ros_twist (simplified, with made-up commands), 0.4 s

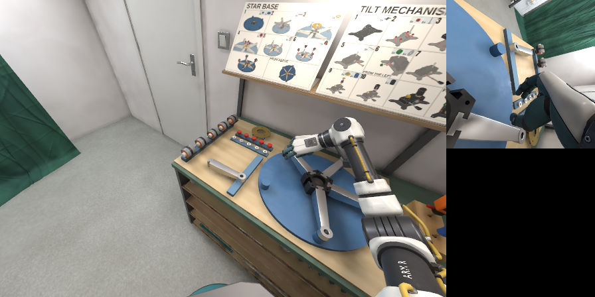R 549 -445 121, 44 -3 -90, 13 99 3, 38, tips 15 20 124, 23 73 126, 7 74 125, -10 40 66, -22 39 59. Base. Head -13 35. Camera 138 -25 608, 72 -18 -67, -22 -98 2

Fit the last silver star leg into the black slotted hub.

twist: {linear: {x: -0.011, y: 0.155, z: -0.013}, angular: {x: 0.12, y: 0.42, z: -0.53}}
gripper: {position: 0.038}
thumb: {thumb_x: 0.000, thumb_y: 0.000, thumb_z: 0.000}
index: {index_x: 0.000, index_y: 0.000, index_z: 0.000}
middle: {middle_x: 0.000, middle_y: 0.000, middle_z: 0.000}
ring: {ring_x: 0.000, ring_y: 0.000, ring_z: 0.000}
little: {little_x: 0.000, little_y: 0.000, little_z: 0.000}
cmd_vel: {linear: {x: 0.000, y: 0.000}, angular: {z: 0.000}}
head: {pan: 0.00, tilt: 0.00}
